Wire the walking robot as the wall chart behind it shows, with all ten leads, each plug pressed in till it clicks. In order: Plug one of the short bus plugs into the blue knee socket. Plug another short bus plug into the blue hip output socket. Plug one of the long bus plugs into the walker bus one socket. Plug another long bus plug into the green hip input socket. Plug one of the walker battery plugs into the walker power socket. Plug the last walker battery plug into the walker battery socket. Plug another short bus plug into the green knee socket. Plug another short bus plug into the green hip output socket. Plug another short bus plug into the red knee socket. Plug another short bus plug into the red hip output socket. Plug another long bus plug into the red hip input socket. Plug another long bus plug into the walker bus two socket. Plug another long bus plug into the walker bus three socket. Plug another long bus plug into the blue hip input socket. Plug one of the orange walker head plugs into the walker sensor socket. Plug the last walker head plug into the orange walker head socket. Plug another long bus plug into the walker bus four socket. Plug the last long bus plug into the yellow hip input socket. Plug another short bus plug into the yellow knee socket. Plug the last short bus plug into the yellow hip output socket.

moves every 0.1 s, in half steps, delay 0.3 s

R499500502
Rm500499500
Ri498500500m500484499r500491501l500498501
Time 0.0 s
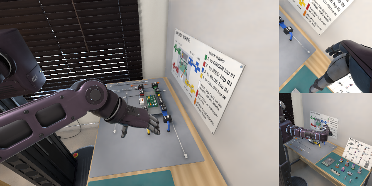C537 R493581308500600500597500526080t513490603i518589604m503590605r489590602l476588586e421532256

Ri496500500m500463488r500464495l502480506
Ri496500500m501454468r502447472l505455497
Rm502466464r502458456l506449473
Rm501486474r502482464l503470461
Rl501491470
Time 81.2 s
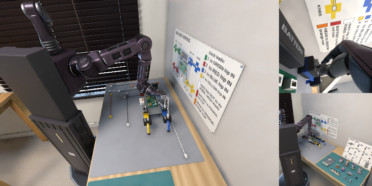C537 R527634390524566429587453486000t506534603i514547605m506538553r492536547l482535543e499549424

R498498499t499499500i499501500
Rt499497500i498503500
Rt500496500i499504500
Ri499503500
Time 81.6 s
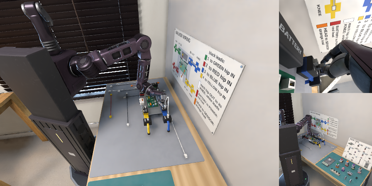C537 R527634390523566429587454486000t506532603i514548606m506538553r492536547l482535543e498548426

hold
Rt503498501m500500502r500500503l500498502
Rt505498501i500501500m500499506r500498505l500498504
Rt505498501m500499504r500499503l500499503
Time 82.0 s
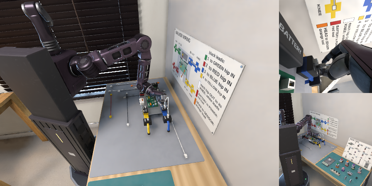C537 R527634390523566429587454485003t506529603i513552606m506538553r492536547l482535543e498548426

Rm499499506r500499504l500500502
Rt502499500r500499504
Rm500500504l500500501
Rl501500501
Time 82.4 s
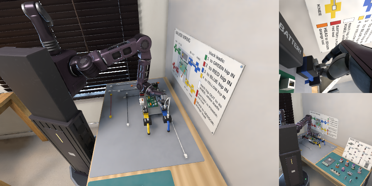C537 R527634390523566429587454485005t511527604i513553606m506537557r492535551l482533546e498548426

Rr500500501l501500501
Rl500500501
R499500498l500500501
Rl500500501
Rl500500501
Rl500500501
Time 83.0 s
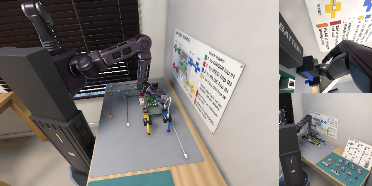C537 R527634390523566429587454485005t512526604i513553606m506536562r492534555l482533548e498548426

hold
Rt501499501
R497496503499498502500
R495492505498496507500
R495486512497492513500
R494478516497490521500
R493476519498488523500
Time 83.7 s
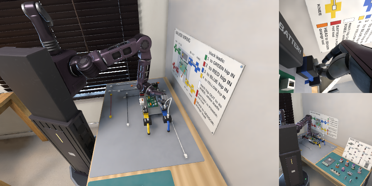C537 R527633390523566429588455486006t513526605i513553606m506536562r492534555l482533549e498547426

R493480514499490519500
R496488509499494511500
hold
hold
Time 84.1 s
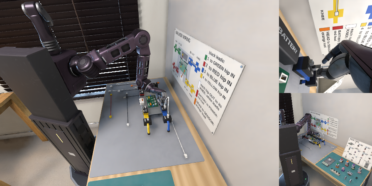C537 R526630392519568429594465493006t513525605i513553606m506536562r492534556l482533549e496541426

R498498501500500500500
hold
hold
R498492501e499494502
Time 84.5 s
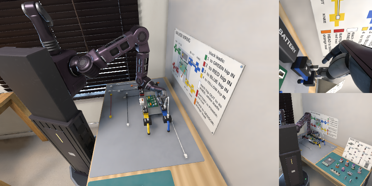C537 R526629394518568429595470495006t513525605i513553606m506536562r492534556l482533549e495538426

R498476501e499478502
R498460501e498462501
R498446501e498448499
R498446501e498450499
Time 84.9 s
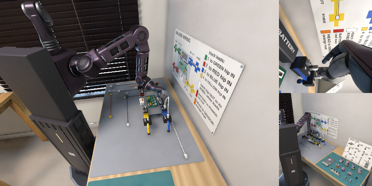C537 R526627394518568429595470495006t513525605i513553606m506536562r492534556l482533549e494536426

R498452501e500454500
R498458499e502460499
R498456501e502458499
R498454501e502456499
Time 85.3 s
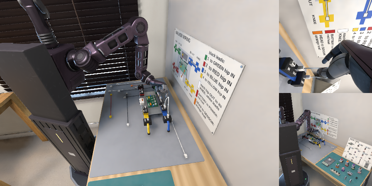C537 R526616394518568429595470495006t513525605i513553606m506536562r492534556l482533549e494526426

R498452501e502454499
R498460499e504462499
R498472499e506474500
hold
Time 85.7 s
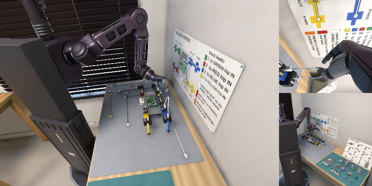C537 R526608394518568429595470495006t513525605i513553606m506536562r492534556l482533549e494519426

hold
R498500501
hold
hold
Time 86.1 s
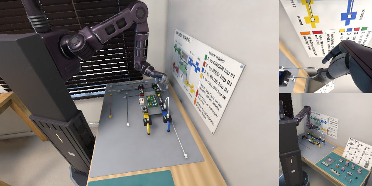C537 R526604393518568429595470495006t513525605i513553606m506536562r492534556l482533549e495513426

R498498507503496503500t500496500i500504500
R495498514504492507500
R494498524509486512500e500478475
R492498533513480519500e501470456
R492498541516474523500e498464455
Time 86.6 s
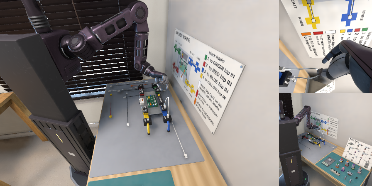C537 R526604394518569430596472497009t513523605i513555606m506536562r492534556l482533549e494513426

R493498543517472524500e497466451
R493498545517472524500e497468443
R493500545517472526500e494472448
R493500545519472526500e492474463
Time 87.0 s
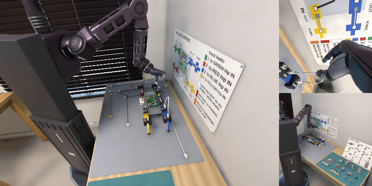C537 R525604402518578440598484509012t513521605i513557606m506536562r492534556l482533549e494507420

R493498545519472524500
R492500546519472524500
R493500545517472524500
R494500547517472526500
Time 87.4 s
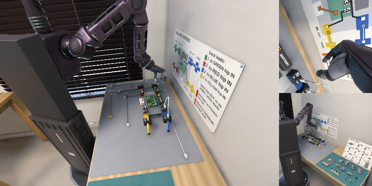C537 R524605411513587453596500527012t513521605i513557606m506536562r492534556l482533549e493501410

R496500547517472526500
R494500547519472526500
R493500545519472524500
R486506541519472524500
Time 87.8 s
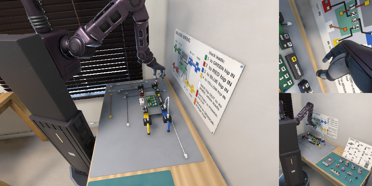C537 R523605421505594466588512547012t513521605i513557606m506536562r492534556l482533549e491498405

R474514534517472524500
R454526521517472524500
R434536509519472526500
R419544501519474526500
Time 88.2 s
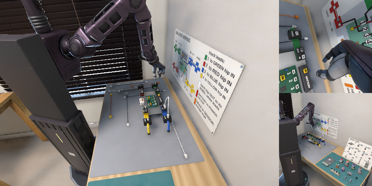C537 R519607431492597479572520567012t513521605i513557606m506536562r492534556l482533549e493499399

R411550499519472526500
R408552498517472524500
R408552498517472524500
R408552498517472526500
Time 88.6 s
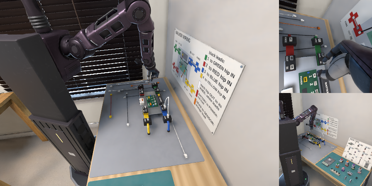C537 R504615432478597489554522582012t513521605i513557606m506536562r492534556l482533549e497510386

R411552499517474526500
R415550500517474524500
R422546502514476521500
R426544518514476521500
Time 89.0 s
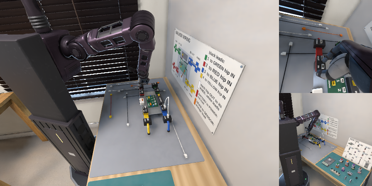C537 R485626432463593495532518593012t513521605i513557606m506536562r492534556l482533549e500526376

R432544539513478519500
R437542567513482517500
R447538589510484516500
R453534604510486514500
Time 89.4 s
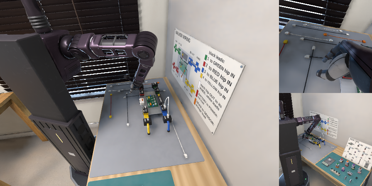C537 R472634434451587496516513598012t513521605i513557606m506536562r492534556l482533549e501538375

R456532607509486512500e499570587
R453534604507486512500e490570587
R454534599507486512500
R458534584506490509500
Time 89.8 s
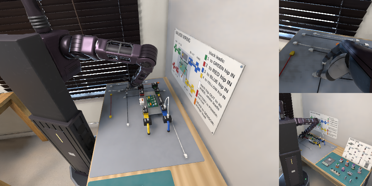C537 R460642455442581497502506600012t513521605i513557606m506536562r492534556l482533549e503557393

R462534558505494505500
R468530529505496503500
R478522510
R489512499
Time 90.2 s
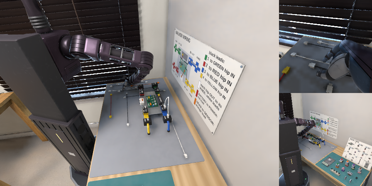C537 R451650471436577495493501600012t513521605i513557606m506536562r492534556l482533549e499569408

R496504499
hold
hold
hold
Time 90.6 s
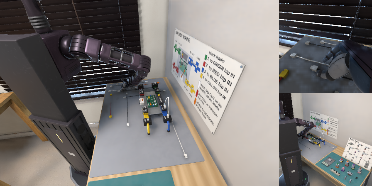C537 R448653472436576495492500600012t513521605i513557606m506536562r492534556l482533549e497573409

R494504500
R489510499500498500500
R483514498499494498500
R479518499499494498500
R479518499
R481518499
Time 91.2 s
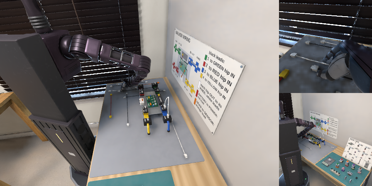C537 R447654472436576495492500600012t513521605i513557606m506536562r492534556l482533549e496574410

R487512499
R489508499
Rt500500499
hold
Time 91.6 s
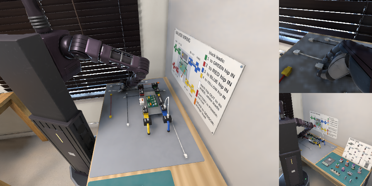C537 R444657472436577493489500599012t513521605i513557606m506536562r492534556l482533549e495577411

hold
Rt499505500i500495500
Rt500504500
Rt499505500i500494500
Rt499504500i500493499
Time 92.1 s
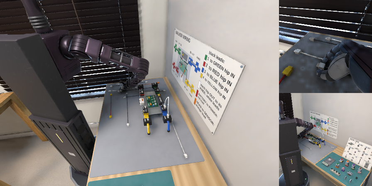C537 R443658472436577493490500599012t513521604i513556606m506536562r492534556l482533549e495578411

Rt500504500i501492499
Rt500504500i501492499
Rt500502499i501496499
Rt500510497i502489496m500500498r500500498l501500499
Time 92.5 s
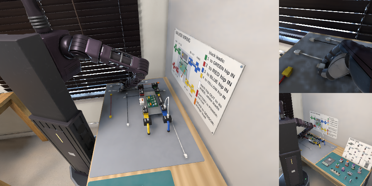C537 R443658472436577494490500599006t513526604i513553606m506536562r492534556l482533549e494578411

Rt501518493i503482491m500500497l501500498
Rt501521492i503480491r500500497
Rm500500497l500500498
Rr500500498l500500498
